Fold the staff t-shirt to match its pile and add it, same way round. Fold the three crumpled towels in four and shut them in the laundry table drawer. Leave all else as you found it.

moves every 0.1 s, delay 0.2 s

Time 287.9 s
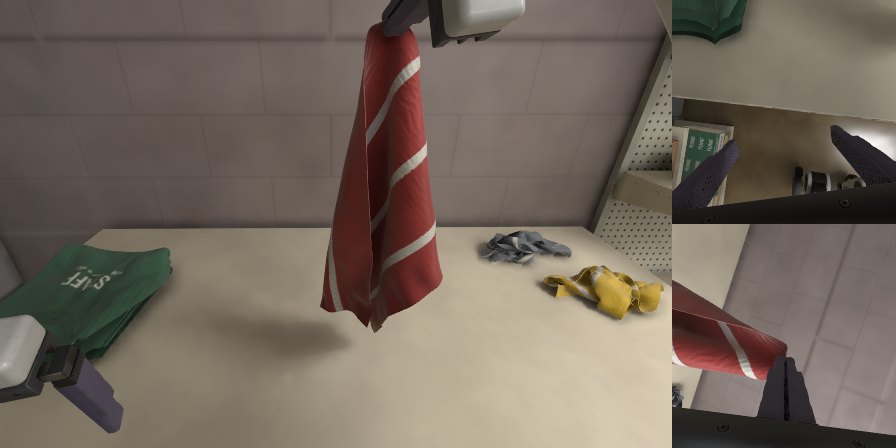C527 R516490358484528595482405525002e580524293 L422588300493597525596500526128e366551249 E500527

hold
hold
hold
hold
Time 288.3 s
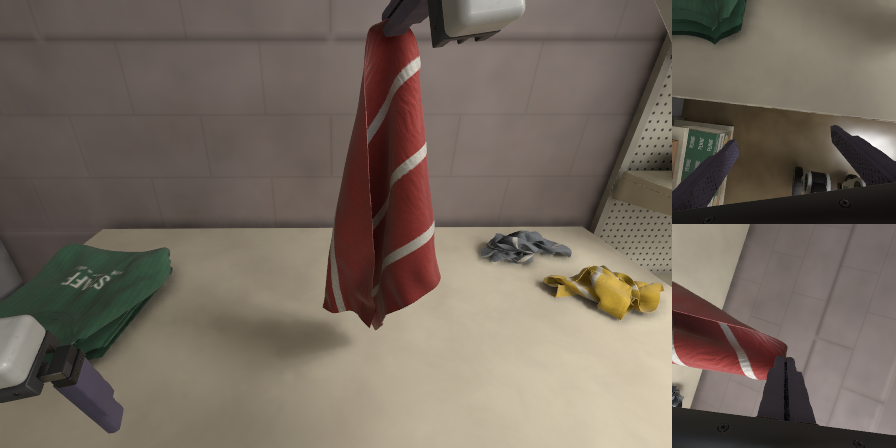C527 R516490358484528595482405525002e580524293 L422588300493597525596500526128e366551249 E500527

hold
hold
hold
hold
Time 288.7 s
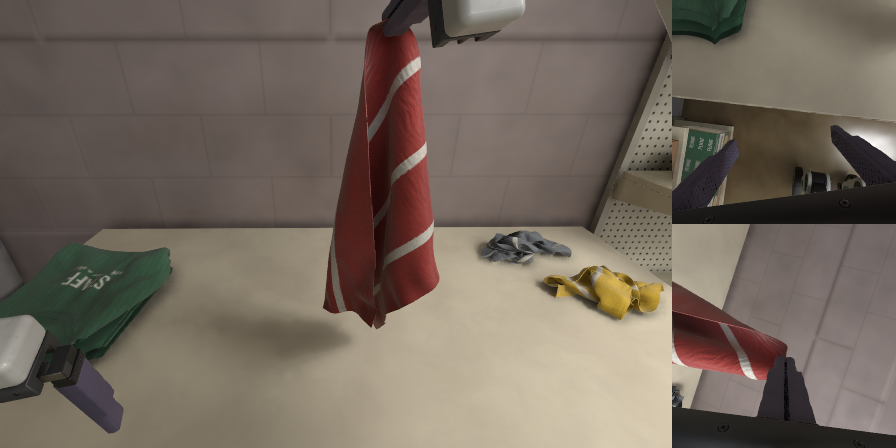C527 R516490358484528595482405525002e580524293 L422588300493597525596500526128e366551249 E500527

R500499501500502502500 L508500510504505500460
R500498502500503503500 L516499521508511499460
R500498503500503503500 L518499525510513499460
R501498503500504504500 L518499524511513499500
R500497502500504504500 L519498523511513499460
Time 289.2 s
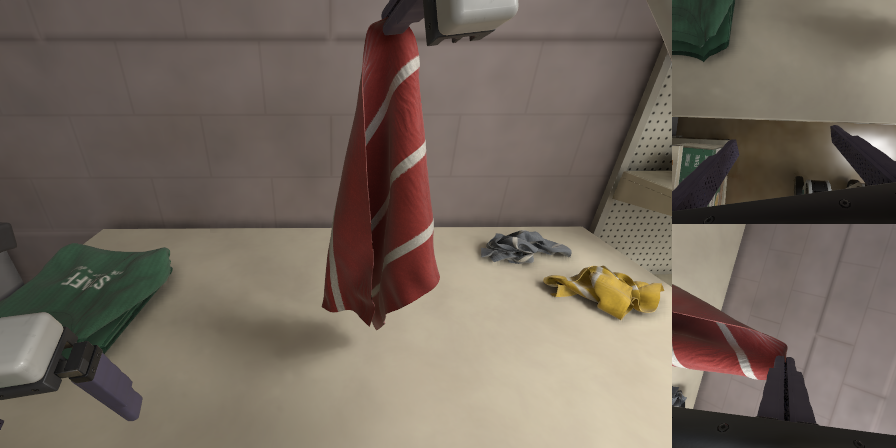C527 R516490359486528595486404526002e578524294 L427587308498594535599497513111e368553252 E500527

R500497502500504504500 L519498524510512499460
R500498503500504503500 L519498524510512499460
R500498503501504503500 L518498524510513499460
R500498502501503504500 L518498523510513499460
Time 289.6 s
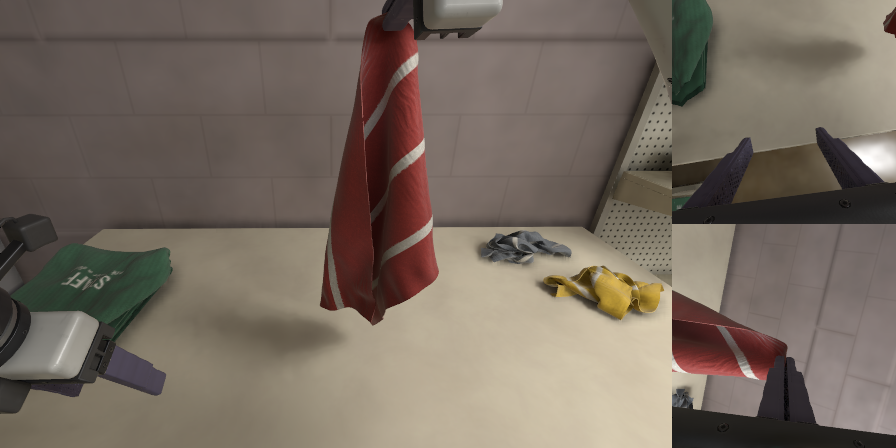C527 R516489360491527596494404527002e576523294 L436587318507587548600496494080e369555254 E500527

R500498502500503504500 L519498523510512499474
R501498503500504504500 L520498523511512499500
R500498503500504504500 L519498522511513499500
R500498502500504504500 L519498522510513499500
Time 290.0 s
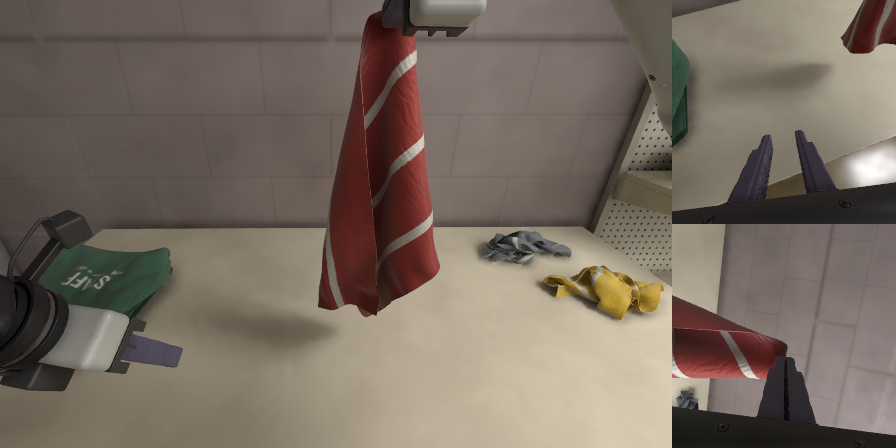C527 R516488361494526596501403526002e574523294 L444586328518579558596497474032e370558255 E500527

R500498502500504503500 L520498521510511498500
R500497504501504502500 L526500516513506496500
R500496505502505502500 L533503510516502494500
R500495505502505502500 L537503506516500493500
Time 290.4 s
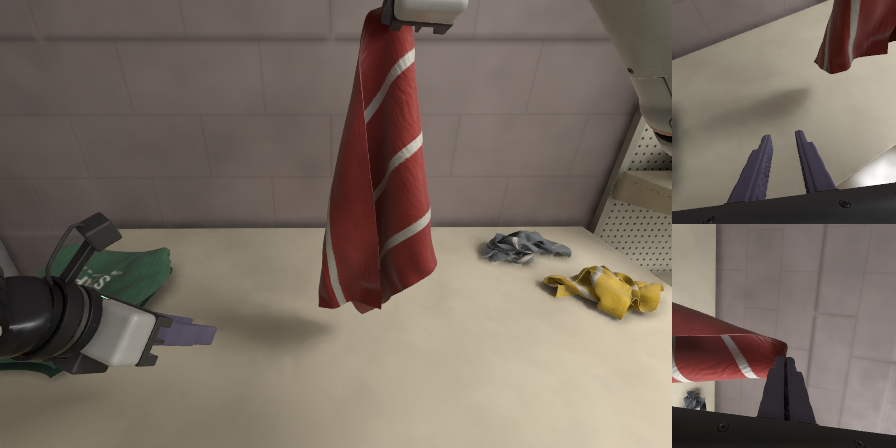C527 R516487362499525597507404525002e571521294 L454585337530568567591500459032e372563256 E500527

R500496505502505501500 L538502506516499493500
R500496506502506501500 L537502506517499493500
R501496506502506501500 L536502506517500492500e521535501
R500496505502505501500 L536501506517500492500e525537499
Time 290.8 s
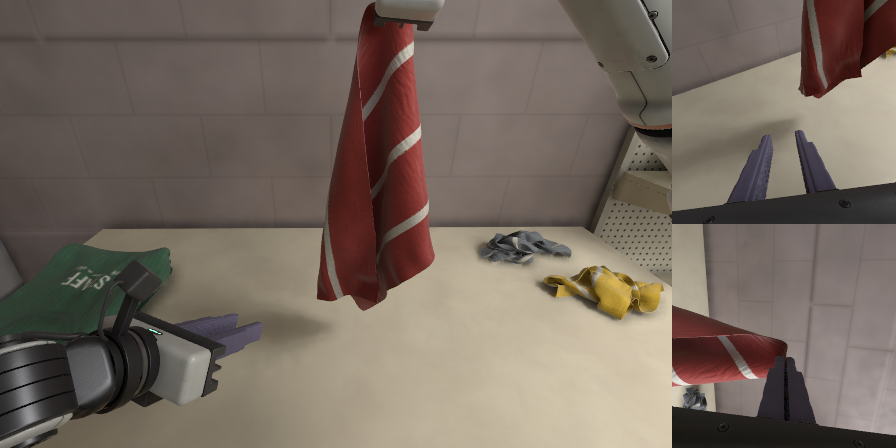C527 R516485365507523597511403522002e567520294 L471587340536546581591501460032e379576259 E500527

R501495505502505501500 L535501505517499493500e529539497
R501495506502506501500 L531499503516498494500
R499495506502506502500 L526495501516497494500
R499495505503506502500 L524493499516497494500
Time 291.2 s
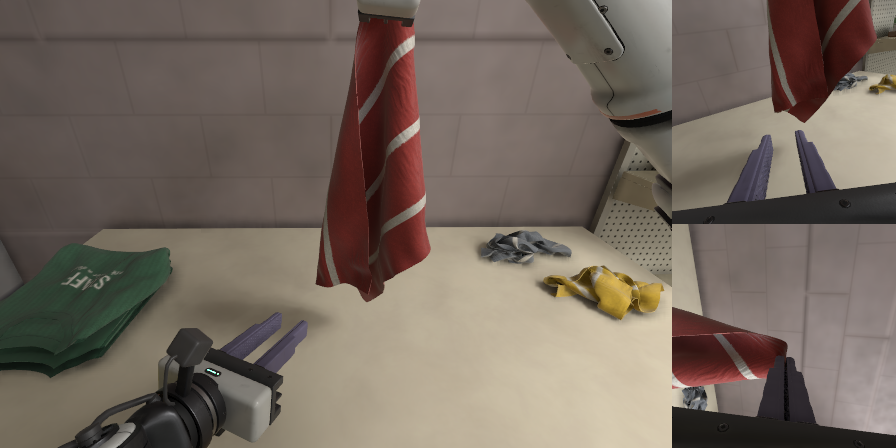C527 R516483367515520597514403518002e563517294 L486588342539521590592500461032e391593257 E500527

R500495505503505502500 L524493498516497494500
R501495505502505502500 L525494498516497494500
R500495505502505502500 L523495498515497494500
L514496498510498497500
